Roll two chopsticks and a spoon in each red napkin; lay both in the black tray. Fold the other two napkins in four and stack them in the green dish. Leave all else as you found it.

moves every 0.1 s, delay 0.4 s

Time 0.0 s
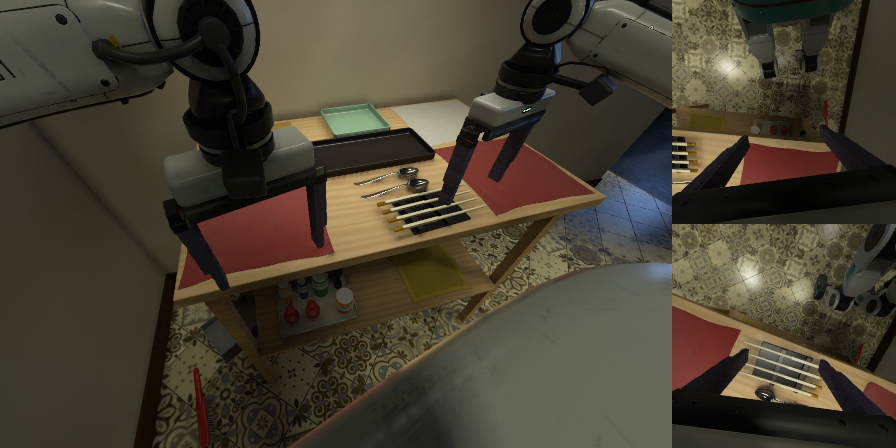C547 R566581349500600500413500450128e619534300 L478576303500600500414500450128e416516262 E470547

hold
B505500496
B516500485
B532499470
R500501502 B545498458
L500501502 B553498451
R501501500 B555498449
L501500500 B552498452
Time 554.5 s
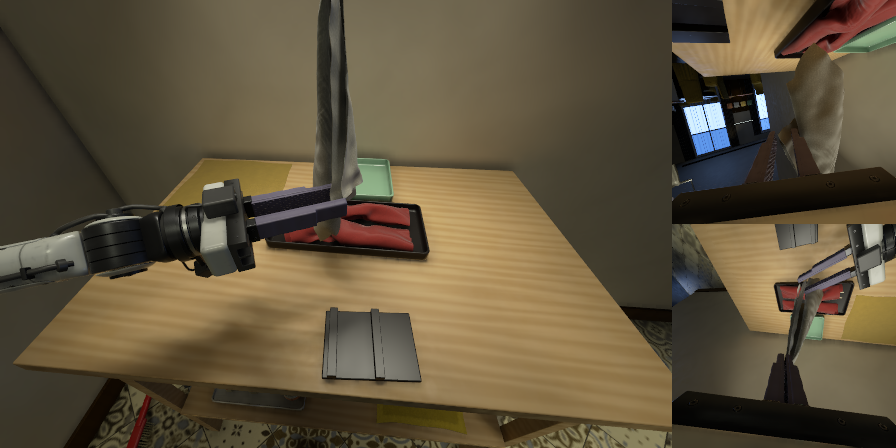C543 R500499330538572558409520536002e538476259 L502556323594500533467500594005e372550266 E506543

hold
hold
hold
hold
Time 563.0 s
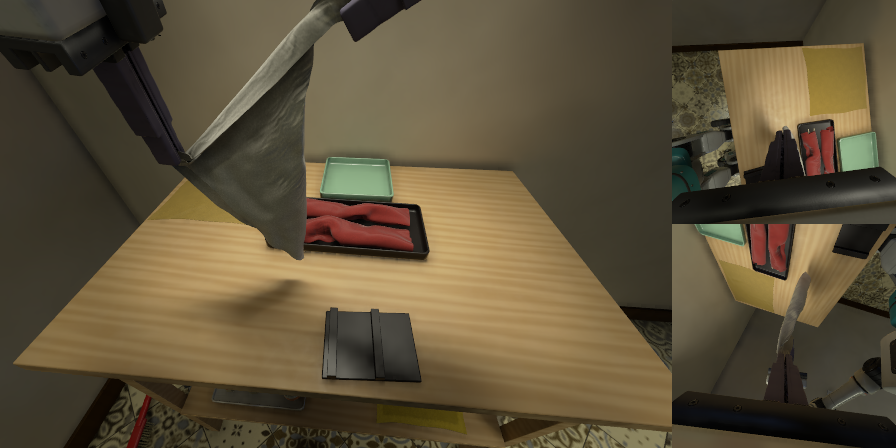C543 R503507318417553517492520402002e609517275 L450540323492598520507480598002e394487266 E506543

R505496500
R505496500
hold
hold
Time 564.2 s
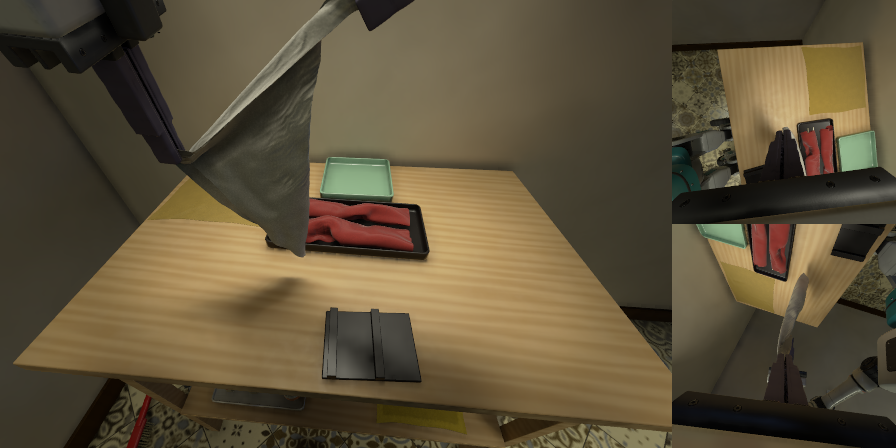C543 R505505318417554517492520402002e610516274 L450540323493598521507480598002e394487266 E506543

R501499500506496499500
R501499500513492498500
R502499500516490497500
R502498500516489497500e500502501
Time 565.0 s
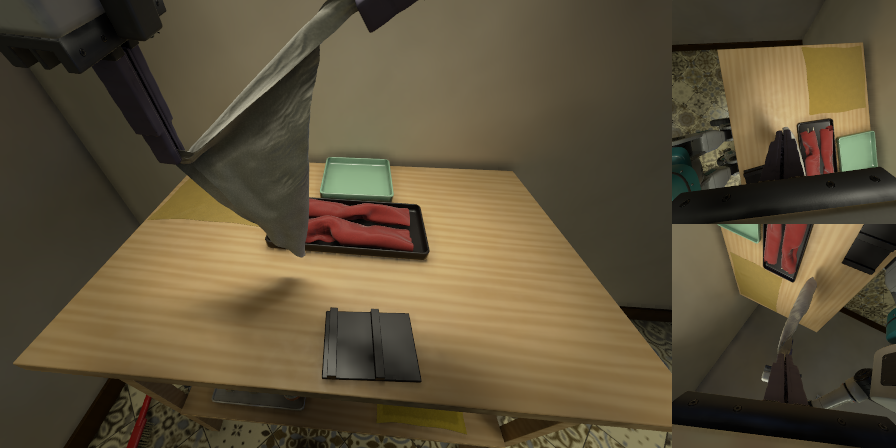C543 R506506318417554517505537407002e609518275 L450540323493598520507480598002e394487266 E506543

R501499500517490497500
R501499500517490497500
R501499499517489497500e499501501
R501499500517489496500
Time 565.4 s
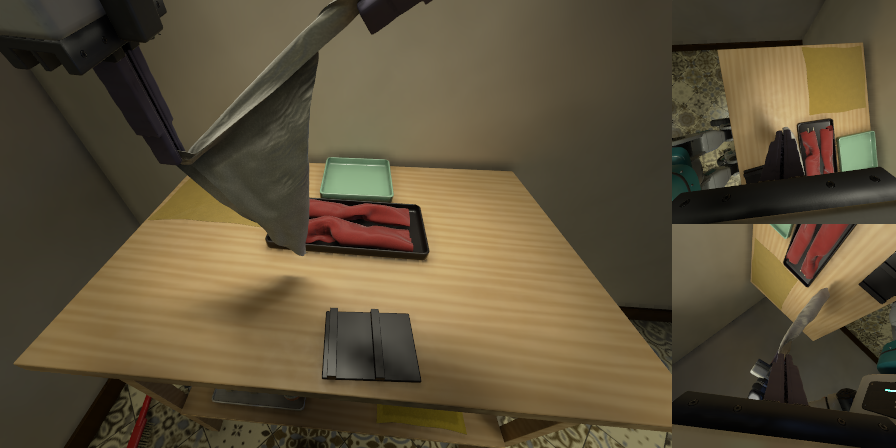C543 R505506318417554517521558421002e609519276 L450540323493598520507480598002e394487266 E506543

R501499500517489497500
R501499500517489497500
R501500500517489497500
R501499500517489496500
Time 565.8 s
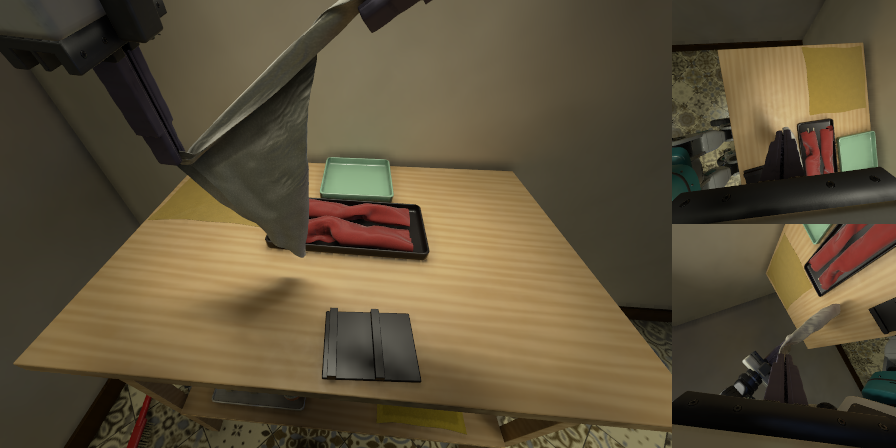C543 R505505318417554517535573442002e608520277 L450540323493598520507480598002e394487266 E506543

R501499499517489496500
R501499500517489497500
R501500500516489497500e500503501
R501500500516489497500
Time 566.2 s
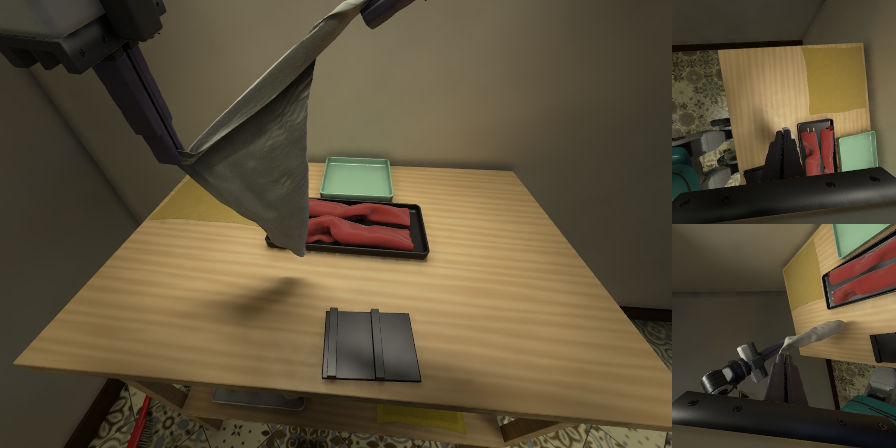C543 R505505318417553517545582465002e607522278 L450540323493598520507480598002e394487266 E506543

R501499499517489496500
R501499499517489496500
R501500500511493498500
R501500500505497499500
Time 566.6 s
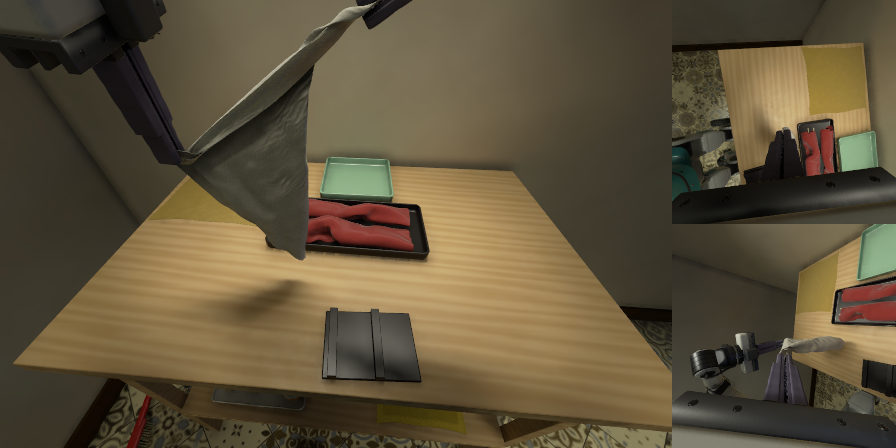C543 R506506318417553517553584493002e606523279 L450540323492598520507480598002e394487266 E506543

hold
hold
hold
hold
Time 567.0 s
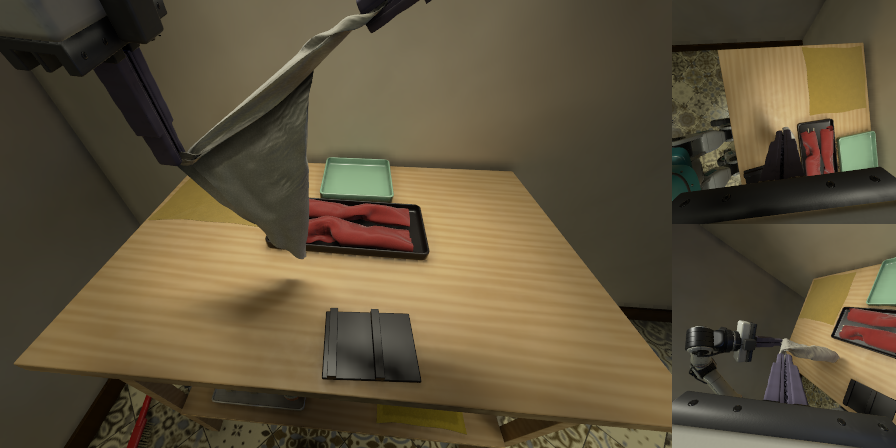C543 R506506318417554517556581519002e605525280 L450540323492598520507480598002e394487266 E506543

hold
hold
R499500500
R497502500
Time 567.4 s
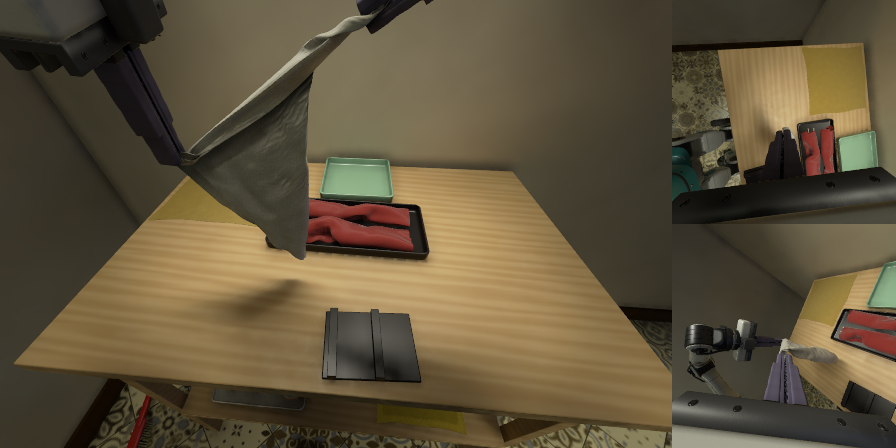C543 R506506318418554517556580520002e605524280 L450540323492598520507480598002e394487266 E506543

R495503500
R495503501
R495503501
R496503500498501501500
R497502500491506502500
R499501500482512504500e504495496
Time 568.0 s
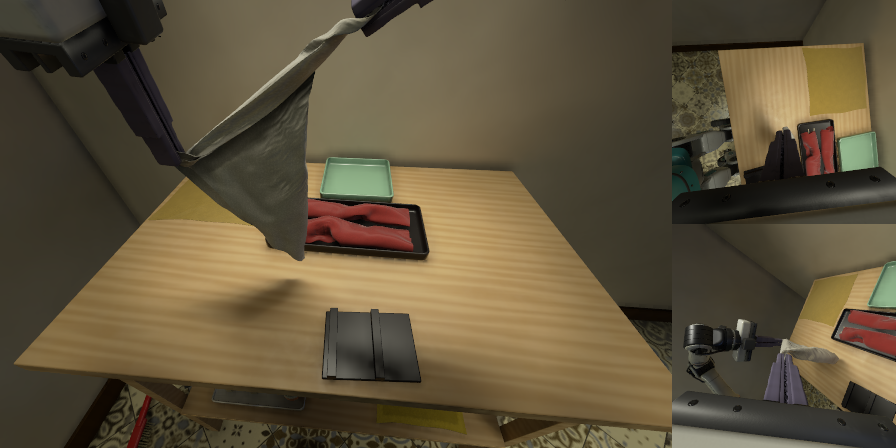C543 R504506318417554517556580520002e605525281 L449541323492598520507480598002e394487266 E506543

R500500500472518506500
R501500500464522507500
R500500500460526508500e506492493
R500500500457528509500
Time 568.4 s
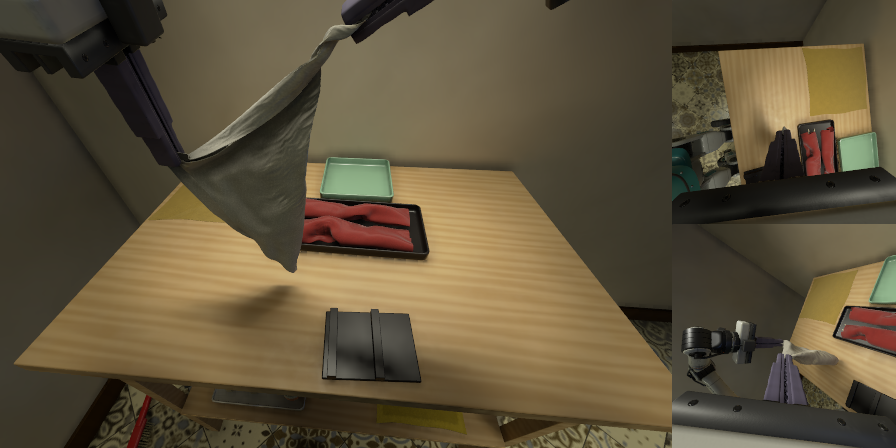C543 R503508318417554517556582513002e604525281 L449541323492598520507480598002e394487266 E506543

R500500499456528509500 L500500499
R500499500456528509500e506491492
R500500501456529509500
R500500500456529509500
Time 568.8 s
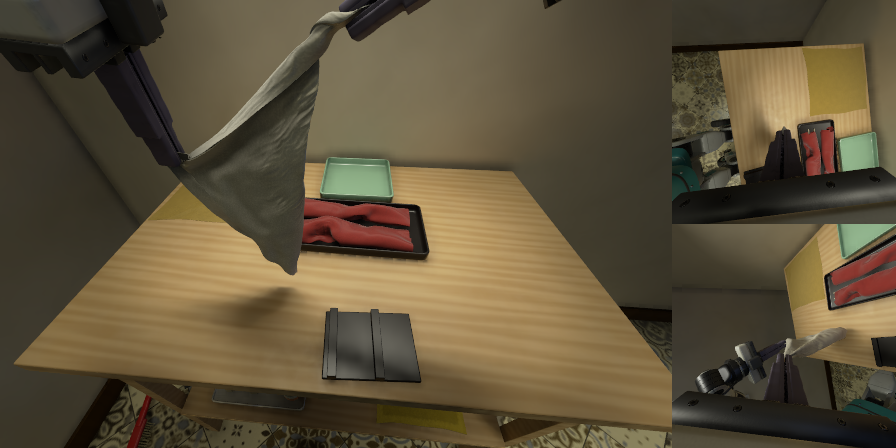C543 R503508318417554517538576447002e607521278 L449541323492598520507480598002e394487266 E506543

R500500500456528509500e505489491
R500500500456528510500
R500500500456529510500
R501500500456528509500
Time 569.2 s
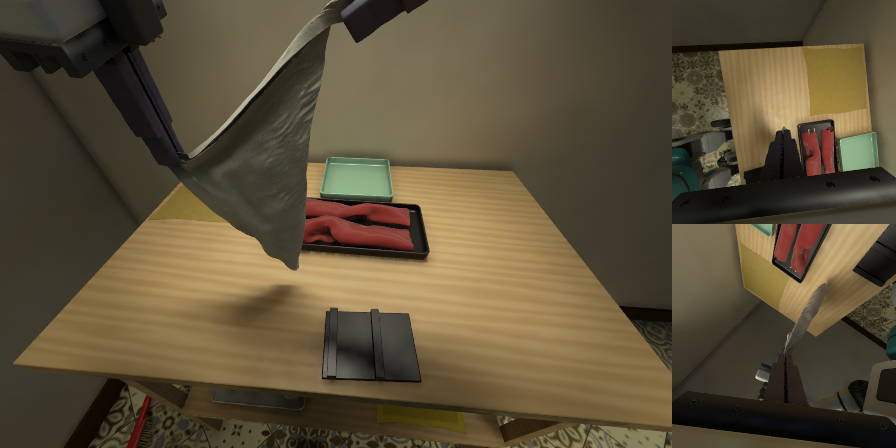C543 R503507318417554517503534406002e609518276 L449541322492598520507480598002e394487266 E506543

R501499500456528509500e503487491
R500500500456528509500
R500500499458527509500 L500500500
R500500500461525508500
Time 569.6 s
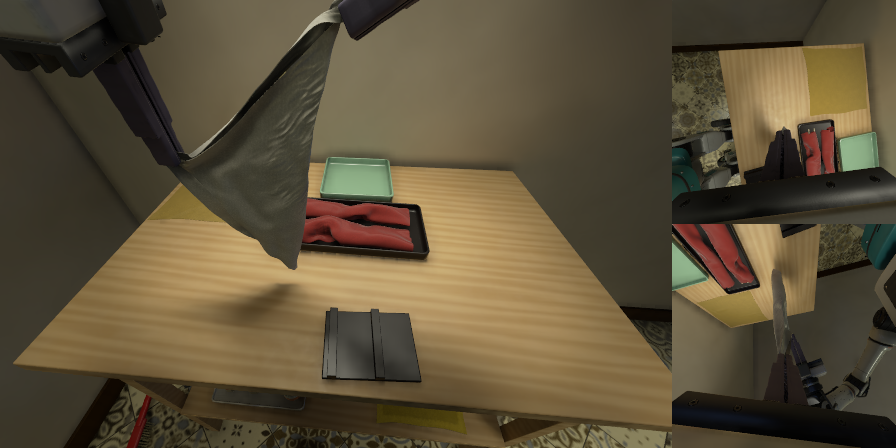C543 R503507318417554518457461418002e611512272 L449541322492598520507480598002e394487266 E506543

R500500500468521507500e501490492
R500500500476516505500
R500500500487509503500
hold
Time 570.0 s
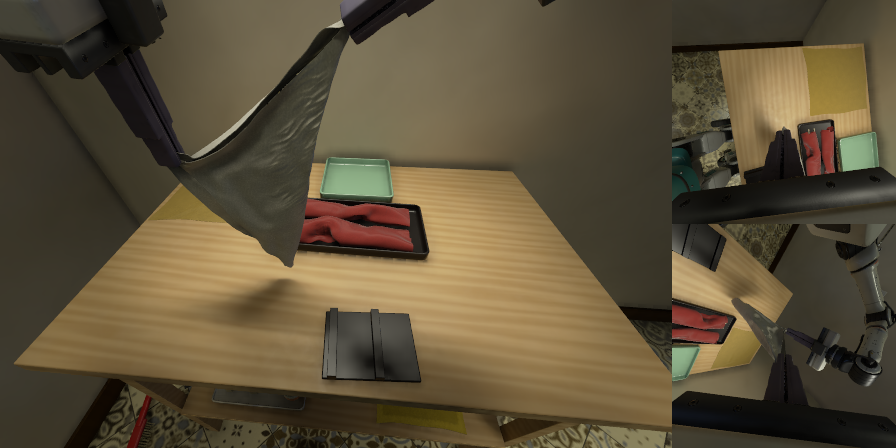C543 R503508318418554517443420480002e612508268 L449541322492598520507480598002e394487266 E506543

hold
hold
hold
hold
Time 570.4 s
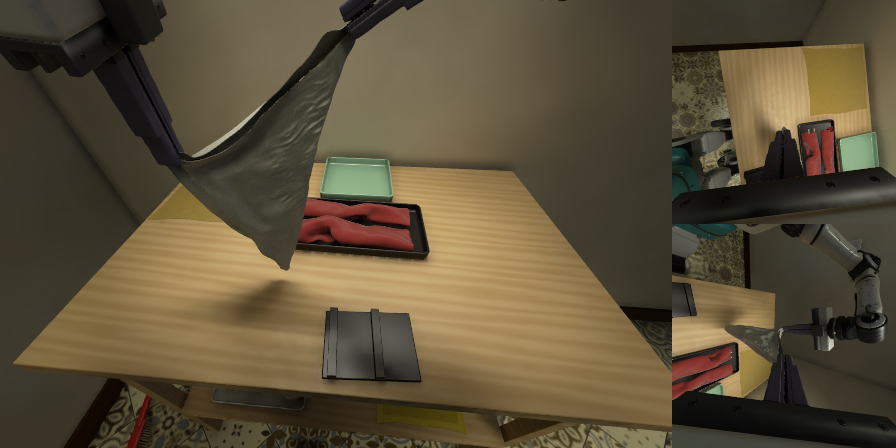C543 R503507318418554518448416515002e612506267 L449540322492598520507480598002e394487266 E506543

R500500500499500500500
L501501500500501499500
R500500500500501499500 L502502500499501497500
R500499501500503497500 L504503500499501495500
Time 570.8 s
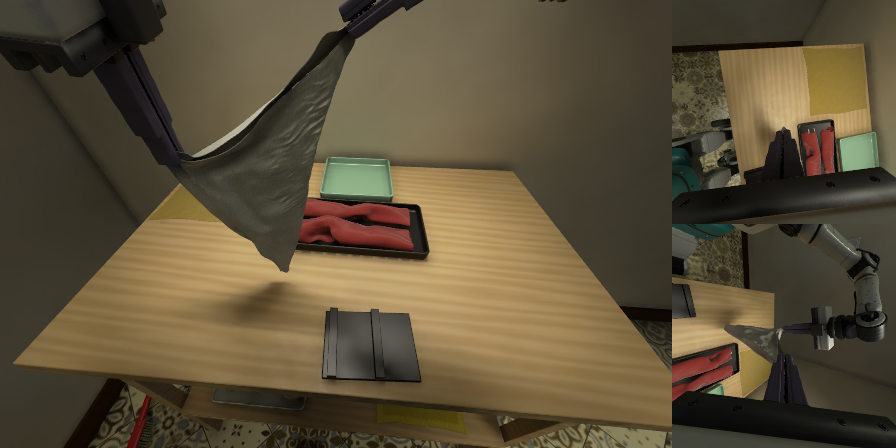C543 R503507318418554518448416515002e612506267 L449541322492598520507480598002e394487266 E506543

R499499502500505495500 L507505501498501491500
R499499502500507494500 L510508500498502488500
R499499502500507494500 L511509501497502486500
R499499502500507493500 L511508501497502485500
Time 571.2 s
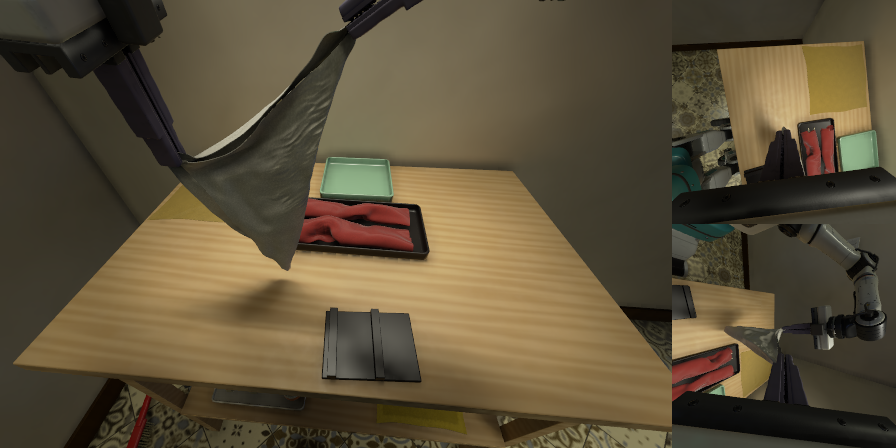C543 R503507318418555518447416516002e611504266 L450541323495598520507481598002e393488266 E506543

R499499503500507493500 L511508501497502485500e485516498
R499499502500507493500 L511509500497502486500
R499499502500508494500 L511509500498503486500
R499499502500508494500 L512509501498503486500
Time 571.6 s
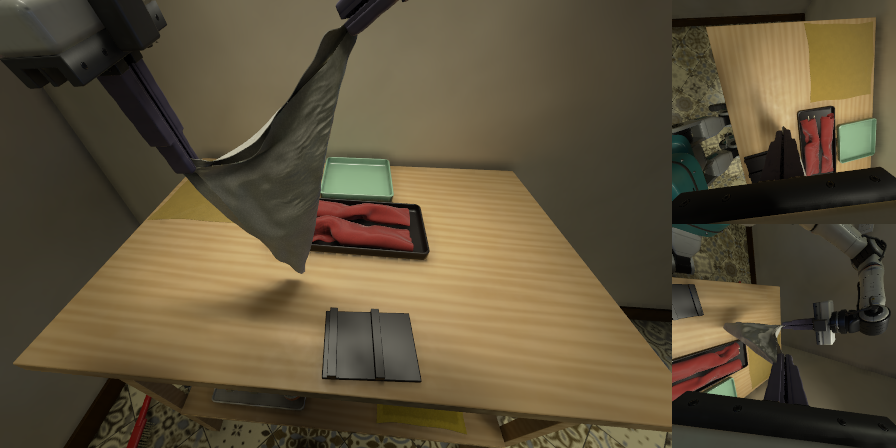C543 R502507319425561525443421520002e609500265 L454544323510598517507483598002e389493267 E506543

R499499503500507493500 L511508501497502485500
R499499503500507493500 L511508501497502485500
R499499503500507493500 L511509501497502486500
R499499502500507494500 L512509501497502486500
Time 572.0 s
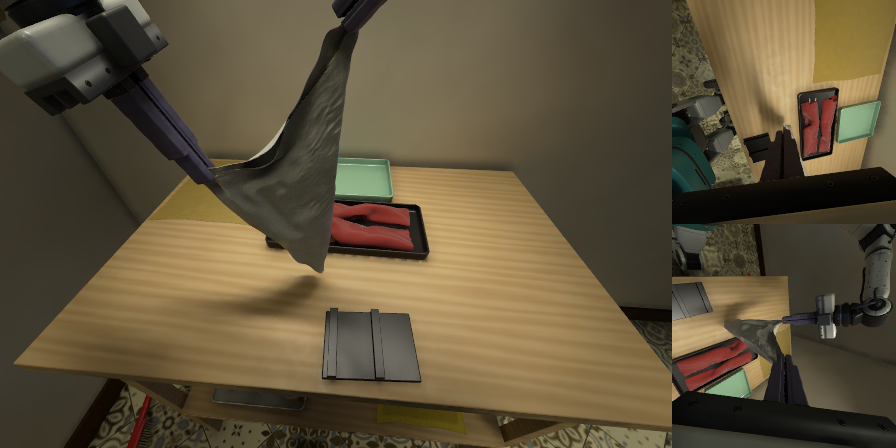C543 R502507320435569534437427528002e603491263 L459548323534593511507485599002e381503266 E506543

R499499502500507494500 L512508501497502486500
R499500502500508493500e484485493 L512507501498502486500
R499499502500508493500 L513506501498502485500
R499499502500507493500 L514506500497501485500
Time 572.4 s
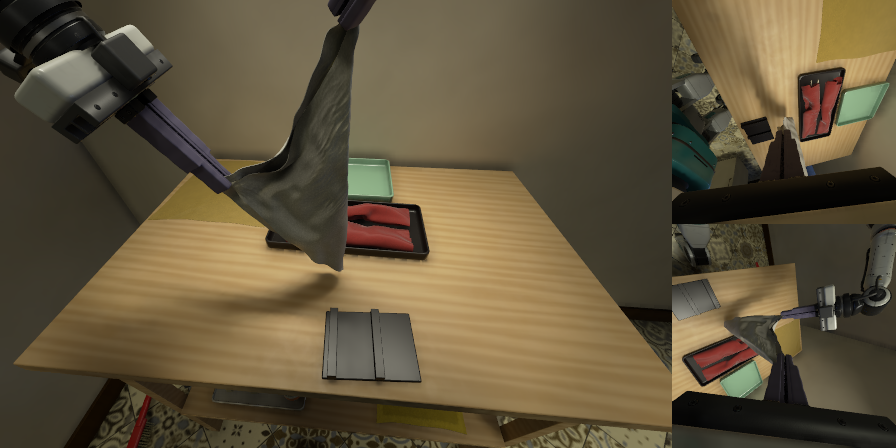C543 R501506322447575540434434535002e597485262 L464552324554584506507489599002e377511266 E506543

R499499503500507493500 L515506501497501486500
R499499503500507494500 L515505501497501486500
R499499502500507494500 L515504501497500485500
R500499502500507493500 L515505501497500485500
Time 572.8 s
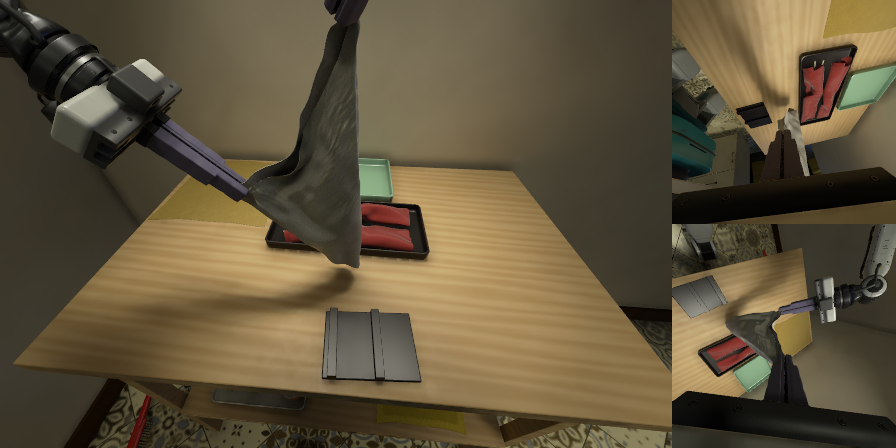C543 R501506323459579545432441543002e590479260 L470555324571571501508490599002e374518266 E506543

R499499502500507493500 L515505500497501486500
R499499503500507494500 L515505501497501486500
R499499503500507494500 L515505501497501485500
R499499502500508493500 L515505501497500485500
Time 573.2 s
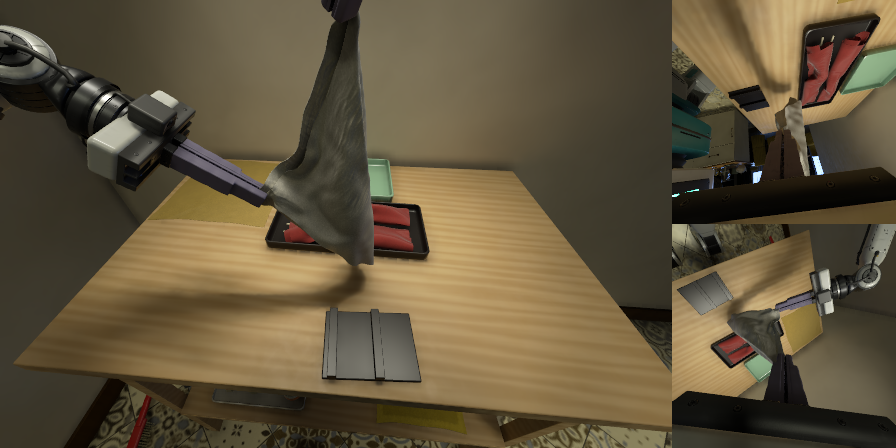C543 R501505324472583549431447550002e581475259 L476557324584554498507493600002e373525267 E506543

R499499502501508493500 L515505502497500486500
R499499502501507493500 L514505501497501486500e506513511
R500500503500506494500 L514505501497500486500
R500500503500506495500 L512504501498500488500
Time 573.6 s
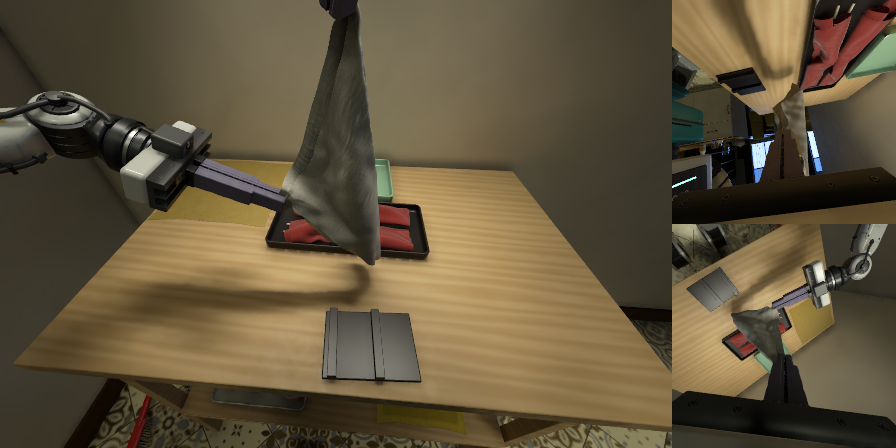C543 R500505325486585551432454558002e571472258 L483560325594534494508496600002e373531270 E506543

R499499501500504496500e484497497 L509503501499500492500
R499499500500502497500 L506501500499500495500
R500500500500501499500
hold
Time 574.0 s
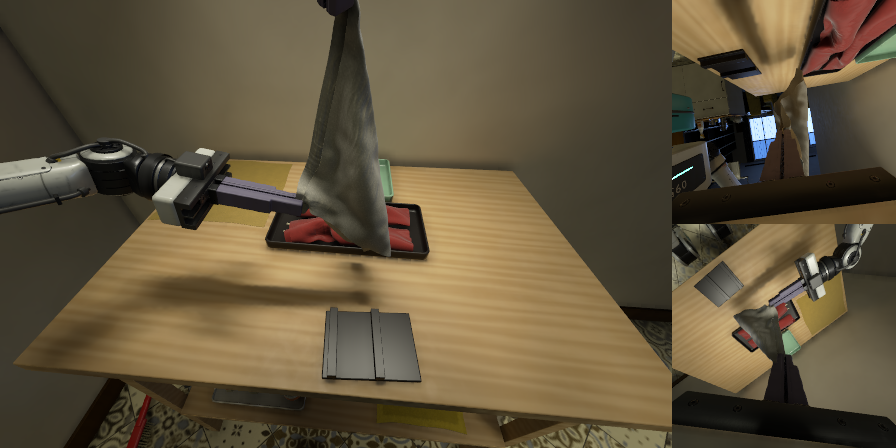C543 R500504326498585552434460564002e564471257 L489561325598516493508499600002e375535273 E506543

hold
hold
hold
hold
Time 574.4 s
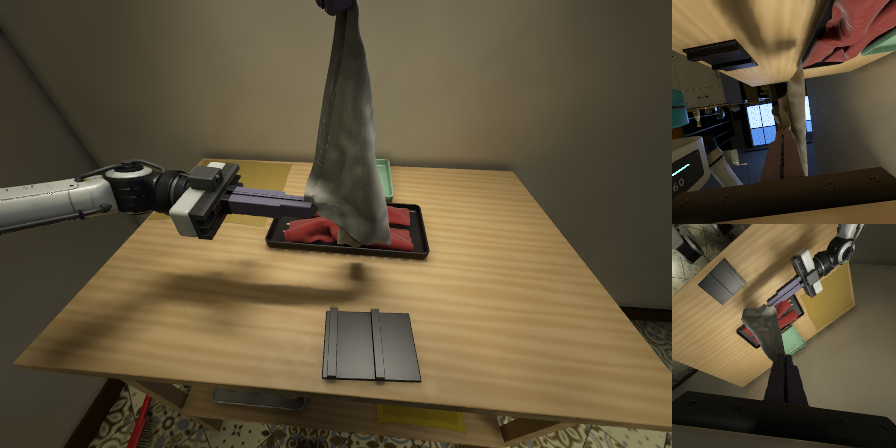C543 R500504326504585552435462566002e560470256 L491562326599507493508500600002e377539275 E506543

hold
hold
hold
hold
